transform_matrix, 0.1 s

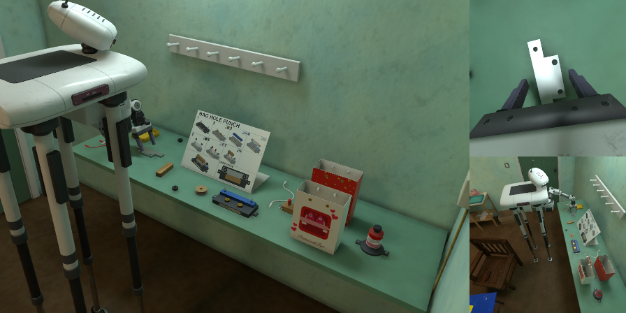R 636 223 806, 0 -37 -93, -100 -1 1, 80. Base. Camera -726 -1129 1834, 75 44 -50, 53 -85 4
matrix: 0.010 -1.000 -0.005 0.636 -0.928 -0.007 -0.372 0.223 0.372 0.008 -0.928 0.806; gripper: 0.080
base: 0.000 0.000 0.000

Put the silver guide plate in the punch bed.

matrix: 0.010 -1.000 -0.005 0.636 -0.928 -0.007 -0.372 0.224 0.372 0.008 -0.928 0.804
